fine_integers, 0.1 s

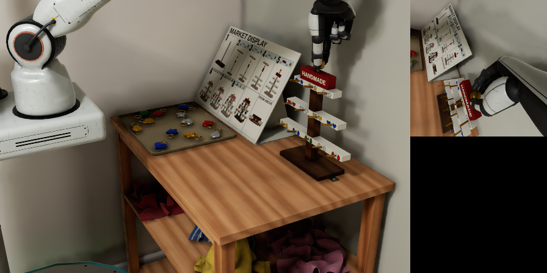R 745 -245 320, 0 0 -100, 71 71 0, 20, tips 22 45 177, 34 86 178, 9 87 178, -15 61 79, -31 60 72. Camera -146 -1335 726, 41 81 -42, 89 -45 -1
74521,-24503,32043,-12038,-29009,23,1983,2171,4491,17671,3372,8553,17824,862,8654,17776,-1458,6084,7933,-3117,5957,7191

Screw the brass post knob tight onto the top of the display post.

74544,-24533,31534,-12046,-29018,24,480,2359,6272,17165,3264,7699,17540,828,7802,17414,-1494,6132,7900,-3024,5880,7260
